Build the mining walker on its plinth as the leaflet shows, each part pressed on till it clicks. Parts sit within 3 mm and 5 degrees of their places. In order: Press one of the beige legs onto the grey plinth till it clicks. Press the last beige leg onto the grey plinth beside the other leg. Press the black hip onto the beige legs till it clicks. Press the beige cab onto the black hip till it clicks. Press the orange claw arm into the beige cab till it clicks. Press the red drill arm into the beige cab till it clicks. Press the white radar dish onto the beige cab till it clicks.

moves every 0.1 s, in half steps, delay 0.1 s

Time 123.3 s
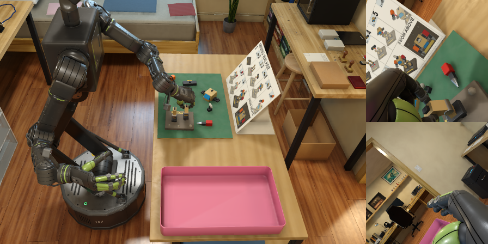C546 R450718408585496552551491415096t515488623i521606624m504606625r487607622l472604602e365753467 L513764530504593535400505497003t517465624i517439625m506455562r490457555l478458550e464730586

L498510502e506490504
L498508502e506492502
L498508502500500500500e506492500
L500506502e506492500
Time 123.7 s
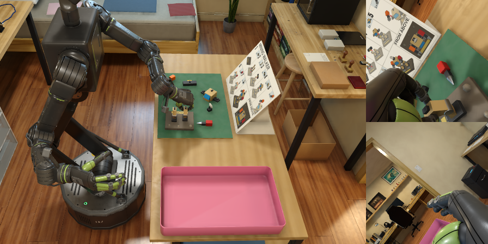C546 R450718408585496552551491415096t515488623i521606624m504606625r487607622l472604602e364753467 L512767531505593536400505499003t517465624i517439625m506455562r490457555l478458550e466729587

L500504502e504492500
Le502496500
L498500502
hold
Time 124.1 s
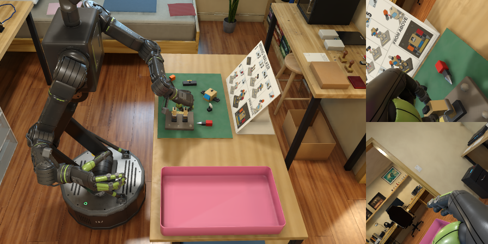C546 R450718408585496552551491415096t515488623i521606624m504606625r487607622l472604602e364753467 L513768531505593536400506499003t517465624i517439625m506455562r490457555l478458550e467727588

Lt503473488
L498502502t504469484i505531483
L498510504t504466482i505534481
L498518506t505465482e502496502
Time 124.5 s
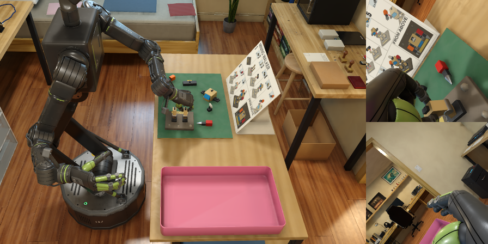C546 R450718408585496552551491415096t515488623i521606624m504606625r487607622l472604602e364753467 L513768531505593536400506499003t517465624i517439624m506455562r490457555l478458550e467727588

L498526510i507534481e504494504
L500534512502498500500e502500504
L500536512t505465481
L500538514502498504500
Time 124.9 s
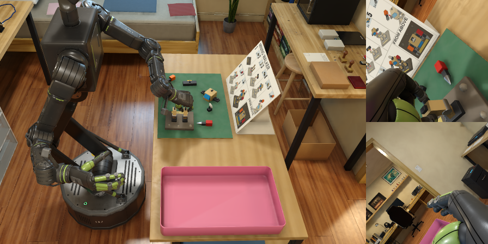C546 R449718408585495552551491415096t515488623i521606624m504606625r487607622l472604602e365753467 L512769530507593536400508499002t515465623i516439624m506455562r490457555l478458550e468726588

L502538514
hold
hold
hold
L502526512
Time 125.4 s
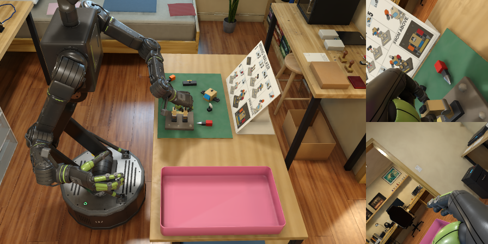C546 R449718408585495552551491415096t515488623i521606624m504606625r487607622l472604602e364753467 L512770530507593536400508499002t514464622i515438624m506455562r490457555l478458550e468726588

L500516510502502504500e504492504
L500508506e508484504
L500498504500502504500e508484502
L500496502e506490500
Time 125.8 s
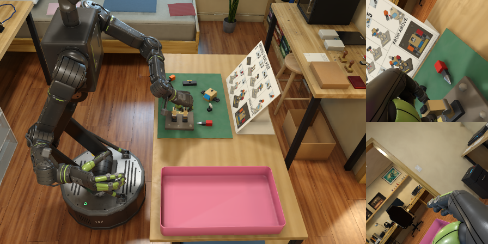C546 R450718408585496552551491415096t515488623i521606624m504606625r487607622l472604602e365753467 L512769530506593537400507500002t515464622i515438624m506455562r490457555l478458550e469723588

L500494502
hold
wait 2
L498498502
L498502502t503473488i505527488
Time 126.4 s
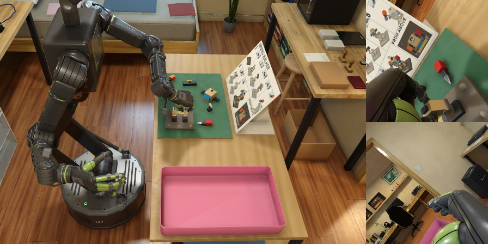C546 R450718408585496552551491415096t515488623i521606624m504606625r487607622l472604602e364753467 L512769530505593537400506500002t516464623i516438624m506455562r490457555l478458550e470722589

Lt501490497i502510497
Lt500501500i500499500
Lt500503500i500497500
Lt500505500i500496500
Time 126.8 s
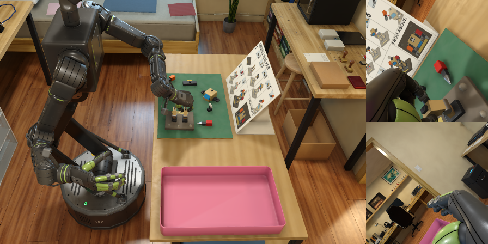C546 R450718408585496552551491415096t515488623i521606624m504606625r487607622l472604602e364753467 L512769530506593537400506500005t515466623i516436625m506455562r490457555l478458550e470722589

Lt500509500i500494500m500501505r500502504l500502504
Lt500508501i500494500m500501506l500501503
Li499498500m500500506r500502507l501502505
Lt500502501i499501501m500500506r500500504l501501503
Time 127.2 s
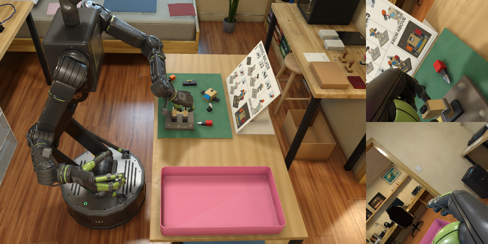C546 R450718408585496552551491415096t515488623i521606624m504606625r487607622l472604602e364753467 L512769530505593537400506500017t515475624i515430625m506456568r490459560l478460554e470722589

Li500501501m500500506r500500502
Lm500501503r500500502l500500502
Lm500500502
Lr500500502l500500502
L500496502r500500502
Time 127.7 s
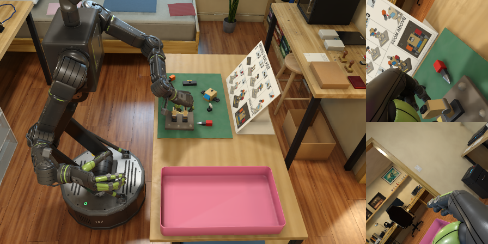C546 R450718408585496552551491415096t515488623i521606624m504606625r487607622l472604602e364753467 L512769530505593537400506500017t515476624i515430626m506457573r490459564l478461558e470722589

L500482510l501500502
L501468522498500500500r500501501e513476522
L504472546492500500500e516472555
L506484574486498500500e507484588
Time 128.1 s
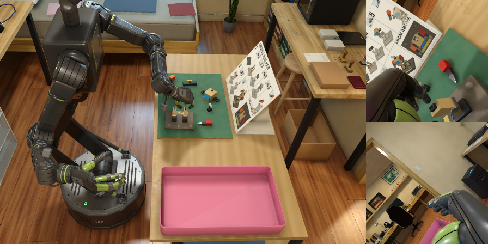C546 R450718408585496552551491415096t515488623i521606624m504606625r487607622l472604602e364753467 L513765533506593535400506500017t515476624i515430626m506457574r490460566l479461560e471720591

L507498594480498501500
L509502602474496503500t500506500i500494499
L509506604472496503500t500518500i500482499
L507508602470496501500t500529500i499472500e450504624
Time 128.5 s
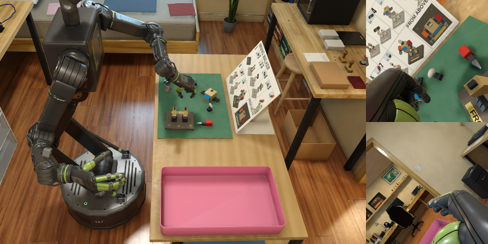C546 R450718408585496552551491415096t515488623i521606624m504606625r487607622l472604602e364753467 L515765553504598519400505497023t515479624i515427625m506457574r490460566l479461560e469719615

L507510602468496501500t500525500i500477500e440496622
L509510604466496501500i500487499e428494616
L508512606468494499500e420490607
L508512606468494499500
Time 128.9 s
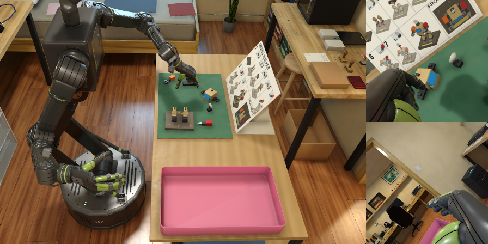C546 R450718408585496552551491415096t515488623i521606624m504606625r487607622l472604602e365753467 L517768575504600495400503493065t515508624i515399625m506457574r490460566l479461560e456719641

L508512606468496499500
L509510602472496499500
L507510592476496499500
L507510576480498499500
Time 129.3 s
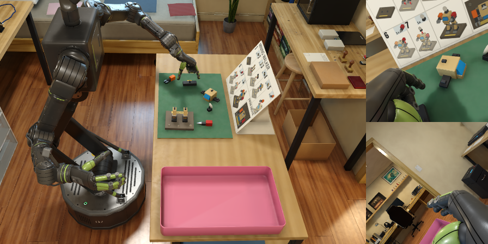C546 R450718409585496552551491415096t515488623i521606624m504606625r487607622l472604602e365753467 L518770597505596474401502489065t515508624i515399625m506457574r490460566l479461560e438715660

L506512562486498500500
L504510548490498498500
L503510532494498500500
L501510518496500500500
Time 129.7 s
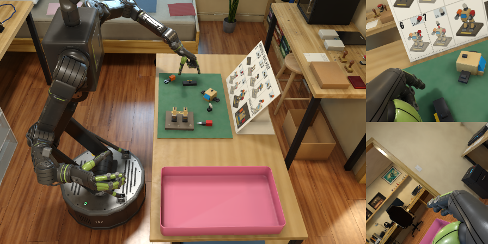C546 R450718409585496552551491415096t515488623i521606624m504606625r487607622l472604602e365753467 L520773610506593464401502488065t515508624i515399625m506457574r490460566l479461560e430711666

hold
hold
hold
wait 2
L500500498
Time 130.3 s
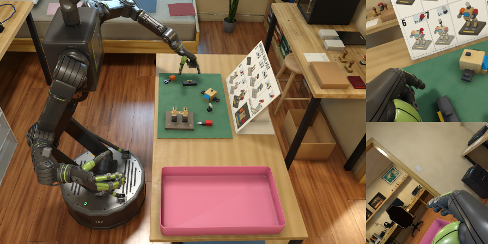C546 R450718409585496552551491415096t515488623i521606624m504606625r487607622l472604602e365753467 L520774611506593463401502488065t515508624i515399625m506457574r490460566l479461560e429711666

hold
hold
hold
L500506490
L503516480e514508490
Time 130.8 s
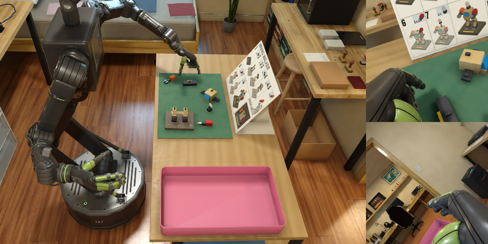C546 R450718409585496552551491415096t515488623i521606624m504606625r487607622l472604602e365753467 L520774611506593463401502488065t515508624i515399625m506457574r490460566l479461560e430712666

L505528472
L505532470
L503534480
L502528490500502500500t500495500i500504500
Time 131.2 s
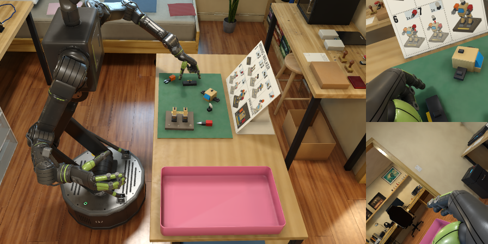C546 R450718408585496552551491415096t515488623i521606624m504606625r487607622l472604602e365753467 L521780605506593463401502488065t515508624i515399625m506457574r490460566l479461560e433716662

L500520496t500492502i500510502l500500499
L498514498t500497500i500503501l500501500
Lt500491501i500510501m500500499r500500499l500500499
Lt500501499i500498499m500500501r500499500l500500501
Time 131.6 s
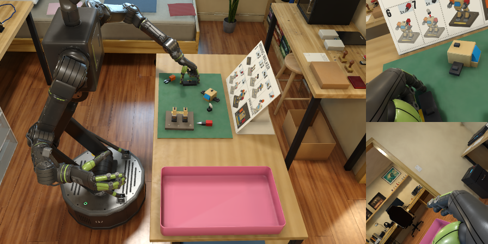C546 R450718409585496552551491415096t515488623i521606624m504606625r487607622l472604602e365753467 L521785604506593463401502489056t515502626i515405626m506457574r490460566l479461559e434718661

Lt500494501i500507501m500500499r500499499l500500499
Lt501483500i501517500m500500497r500500497l500500497
Lt501469499i502531498r500500497l501500497
Lt501469498i502531497m500500497r500500497l501499497
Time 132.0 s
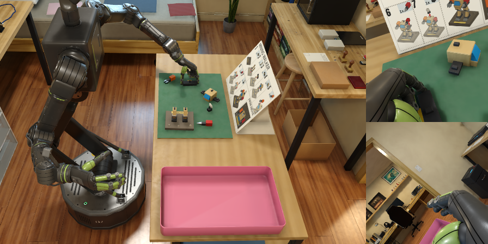C546 R450718408585496552551491415096t515488623i521606624m504606625r487607622l472604602e365753467 L521785604506593463401502489048t515497626i515411627m506457573r490460564l478461558e434718661

Lt501469497m500500497r500500497l501499498
Lm500500497l500499498
Lm500500497r500500497l500500498
Lm500500497l500500498
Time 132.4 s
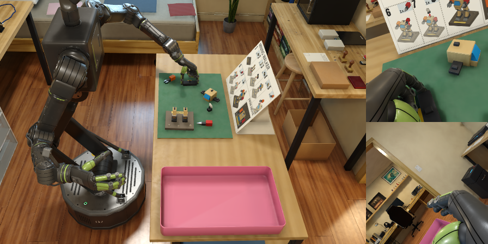C546 R450718408585496552551491415096t515488623i521606624m504606625r487607622l472604602e365753467 L521785604506593463401502489047t515496626i515412627m506457568r490460560l479460555e434718661

Lm500500497r500499497l500499498
hold
Lm500499498l500499498
L500496500m500499498r499499499
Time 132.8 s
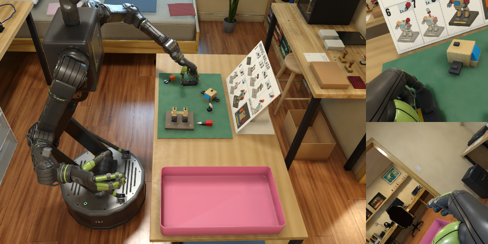C546 R450718408585496552551491415096t515488623i521606624m504606625r487607622l472604602e365753467 L521785604506593463401502489047t515496626i515412627m506456564r490459557l478459552e434718661

L498486490
L495474476
L491466456r500499499
L488466438500502500500
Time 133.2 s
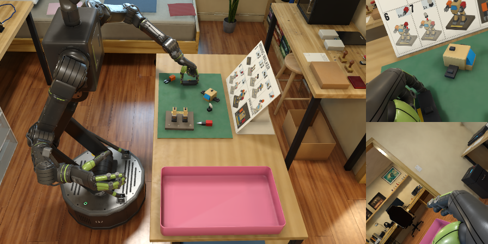C546 R450718409585496552551491415096t515488623i521606624m504606625r487607622l472604602e365753467 L520781600506593463401502489048t515496626i515412627m506455563r490458556l478459551e434718661

L485466423500504500500
L485464415500504502500e531510475
L485464411500504502500e537512469
L483466411500504500500e537516463
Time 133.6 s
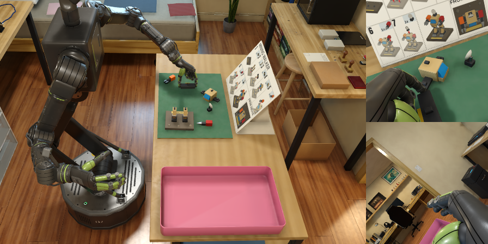C546 R450718408585496552551491415096t515488623i521606624m504606625r487607622l472604602e365753467 L517774583504593463400501491048t515496626i515412627m506455563r490457556l478459551e438720657

L481468411500504500500e539516459
L483466411500504500500
L483468411500504500500
L483466411500504500500
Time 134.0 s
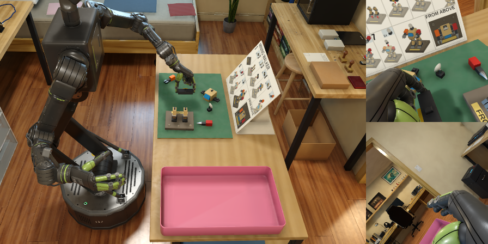C546 R450718408585496552551491415096t515488623i521606624m504606625r487607622l472604602e365753467 L513767563503593463400501494048t515496626i515412627m506455563r490457556l478459551e447724648

L483466411500504502500
L483468413500504502500e544502435
L485472421500504500500e540498439
L486476432
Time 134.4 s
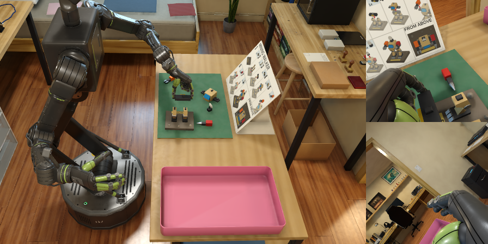C546 R450718408586496552551491415096t515488623i521606624m504606625r487607622l472604602e365753467 L509760543501593463400500497048t515496626i515412627m506455563r490457556l478459551e457726634

L488484446500502500500
L489488460
L493498474
L496504486
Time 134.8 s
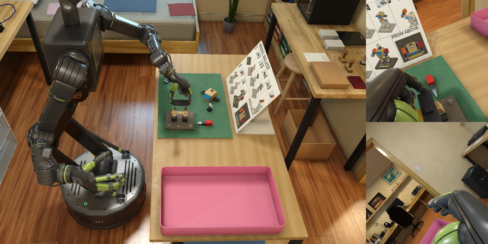C546 R450718408585496552551491415096t515488623i521606624m504606625r487607622l472604602e365753467 L507757532501593463400500498048t515496626i515412627m506455563r490457556l478459551e462727624

L498504496
hold
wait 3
L498498504
L498498506
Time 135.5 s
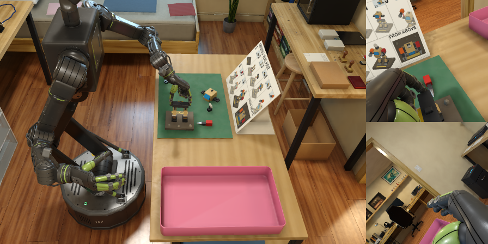C546 R450718408585496552551491415096t515488623i521606624m504606625r487607622l472604602e364753467 L507758530501593463400500498048t515496626i515412627m506455563r490457556l478459551e462728622

hold
hold
hold
L498506502502502498500
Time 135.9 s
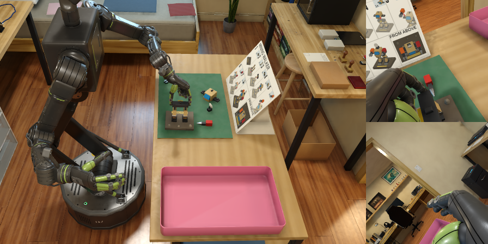C546 R450718408585496552551491415096t515488623i521606624m504606625r487607622l472604602e365753467 L507758531501593463400500498048t515496626i515412627m506455563r490457556l478459551e462728622

L498512502504502496500
L498514502
L498512502
L500510502
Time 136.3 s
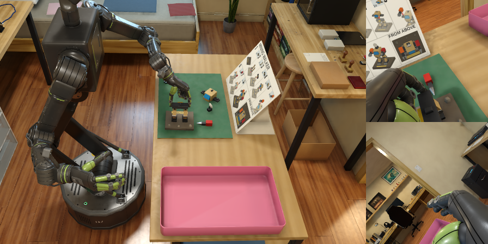C546 R450718408585496552551491415096t515488623i521606624m504606625r487607622l472604602e365753467 L507761531502594465400502499048t515496626i515412627m506455563r490457556l478459551e461729622

L500506502
L498506502
L498506502
hold
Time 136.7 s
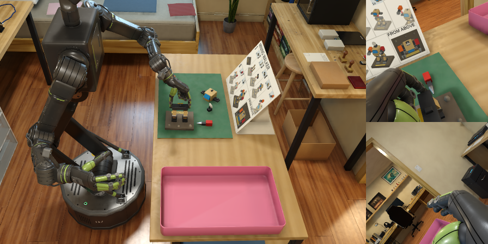C546 R450718408585496552551491415096t515488623i521606624m504606625r487607622l472604602e365753467 L507763531502594465400502499047t515496626i515411627m506455563r490457556l478459551e461730622

L498502502
hold
hold
L498510500t503464496i503536495
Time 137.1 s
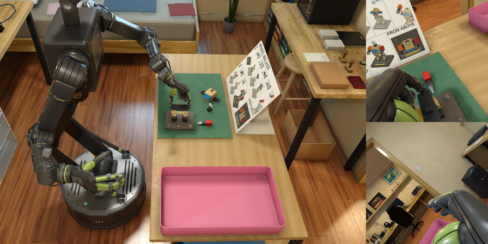C546 R450718408585496552551491415096t515488623i521606624m504606625r487607622l472604602e365753467 L507763531502594465400502499047t515496626i515411627m506455563r490457556l478459551e461730622

L498520500t504457493i504543491
L498528500t504455493i504544491e496506498
L498534498502500500500t503454492i504545490
L498538498m500499500
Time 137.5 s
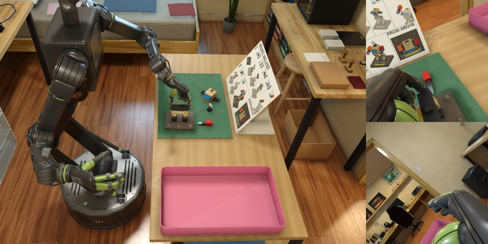C546 R449718409585495552551491415096t515488623i521606624m504606625r487607622l472604602e365753467 L507764531503593464400503500047t516496626i515412626m506455563r490457556l478459551e460730622

L498540498
L498540498
hold
hold
L498528498
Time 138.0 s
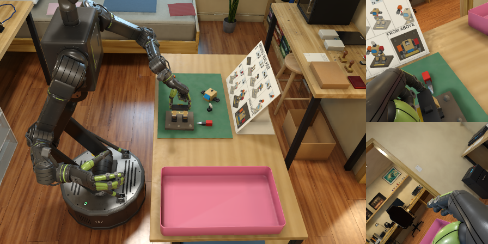C546 R449718409585495552551491415096t515488623i521606624m504606625r487607622l472604602e365753467 L507765531504593464400504500048t516496625i516412626m506455563r490457556l478459551e460730622

L498516500
L498506500
L498498500
L498494500
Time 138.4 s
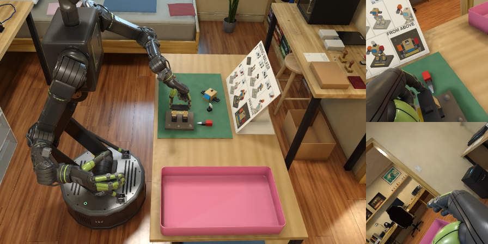C546 R449718408585496552551491415096t515488623i521606624m504606625r487607622l472604602e365753467 L507764531503594465400503500048t516496626i516412626m506455563r490457556l478459551e461730622

L498492502
L498492502
hold
hold
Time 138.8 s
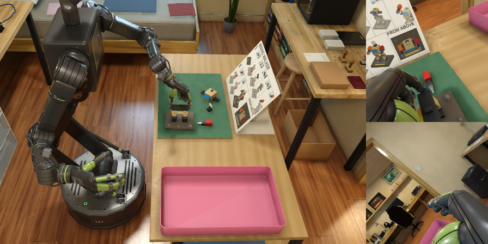C546 R450718408585496552551491415096t515488623i521606624m504606625r487607622l472604602e365753467 L507764531503594465400503499048t515496626i515412626m506455563r490457556l478459551e461730622

L500498502
L500502502t503465496i502534495
Lt501488500i501512500
Lt500501500i500499500
Lt500503500i500497500
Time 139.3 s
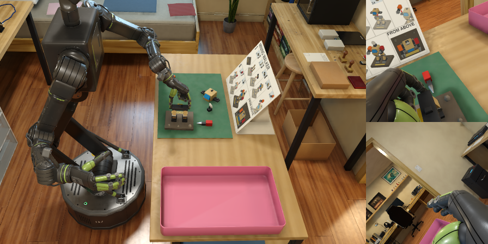C546 R449718408585496552551491415096t515488623i521606624m504606625r487607622l472604602e365753467 L507764531503594465400503499049t515497625i515412626m506455563r490457556l478459551e460730622

Lt500503501i500496501
hold
Lt500501500i500496500m500501502r500501502l500501501
Li500497499m500501504
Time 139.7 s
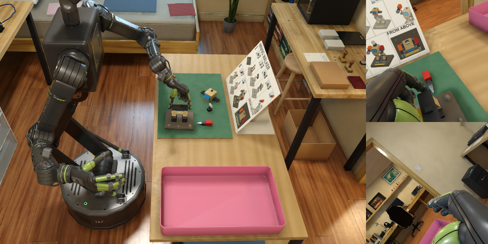C546 R450718408585496552551491415096t515488623i521606624m504606625r487607622l472604602e365753467 L507764531503594465400503499056t515501626i515407627m506455563r490458556l478459551e460730622

L500496502l500500501
L504482506t500502499i500498499m500501504r500500502l501501503
L510470514500498500500t500503499i500497500m500501505
L521470535500490502500t500503499m500500505r500501506e507478520
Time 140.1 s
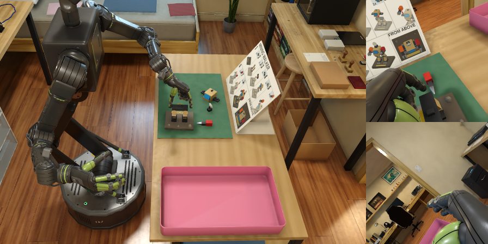C546 R450718408585496552551491415096t515488623i521606624m504606625r487607622l472604602e365753467 L507762532503594465400503499058t515503625i515403626m506456568r490459559l478460553e461730622

L534476555498482504500t500502500i500499500m500500503l500500502
L546484570498476506500m500500502r500501505l500500502
L551492578498472508500t501496500i500502500m500500502r500500503l500500505
L550496574496470508500t501497500i500505499m500500502
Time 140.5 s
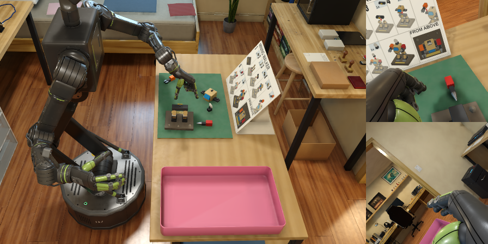C546 R450718408585496552551491415096t515488623i521606624m504606625r487607622l472604602e364753467 L516757544505593465401499484060t515505625i515404627m506457573r490460565l478461556e461726628

L548500572496468506500t500498499
L546500570496466506500t500498499i500497498e495490518
L544500567496466506500t500499500i500497499e497488516
L544498567496468506500t500490501i500509501m500500499r500500499l501500499
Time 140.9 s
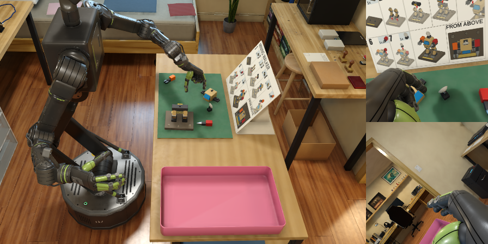C546 R450718408585496552551491415096t515488623i521606624m504606625r487607622l472604602e365753467 L527757560509592463408493461055t515501624i515406625m506457574r490460566l478460560e459724632

L544502567496468506500t500499500i500501500m499500500r500501500l501500500
L548506572494468504500t500490500i500508500m500500499r500500499l500500499
L548514572494468504500t500503499i500497499m500500501r500500501l500501500
L540524563496472504500
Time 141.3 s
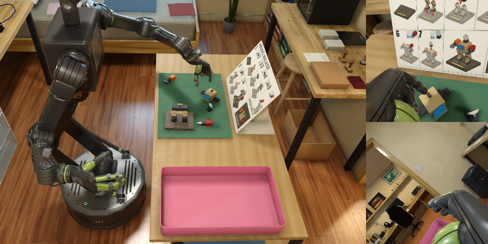C546 R450718408585496552551491415096t515488623i521606624m504606625r487607622l472604602e365753467 L538759577515591461423486438044t515494625i515412626m506457574r490460566l479461559e459723635

L530532549496476502500
L519538531496482500500
L508538514498488500500e496510496
L500530506
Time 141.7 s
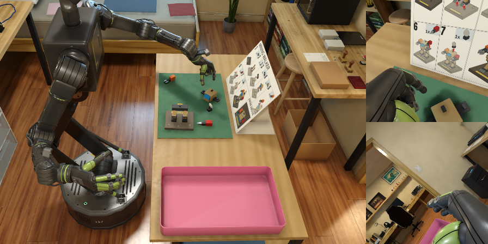C546 R450718408585496552551491415096t515488623i521606624m504606625r487607622l472604602e365753467 L543766584519590461432483429051t515498624i515408625m506457575r490460566l479461559e458725634

L498520502500496500500
L498510500
hold
hold
